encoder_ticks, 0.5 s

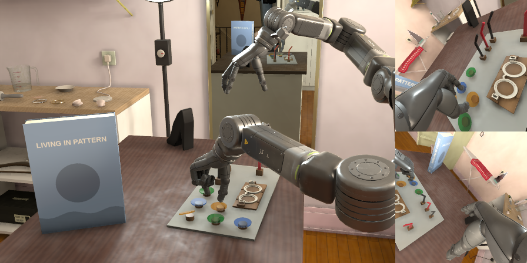R joints 19 107 13 115 97 -69 30, 439 -396 244, 0 0 -100, 100 0 0, 96, tips 15 -12 123, 21 106 124, 4 106 125, -13 107 122, -28 104 102. L joints 91 12 -80 77 74 -58 10, 584 -89 57, 1 -1 -100, -57 82 -2, 19, tips 15 -23 124, 15 -71 125, 6 -43 72, -9 -40 64, -21 -39 58. Torso joints 173. Camera 701 842 541, -8 -94 -32, -99 10 -3
2259,3269,2196,3361,3154,1266,2392,96,15,-12,123,21,106,124,4,106,125,-13,107,122,-28,104,102,3088,2183,1136,2922,2885,1388,2159,19,15,-23,124,15,-71,125,6,-43,72,-9,-40,64,-21,-39,58,173

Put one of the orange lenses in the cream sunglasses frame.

2258,3269,2197,3360,3154,1267,2392,96,15,-12,123,21,106,124,4,106,125,-13,107,122,-28,104,102,3086,2189,1130,2982,2852,1378,2223,22,15,-20,124,15,-73,125,6,-43,74,-9,-40,66,-21,-39,60,172
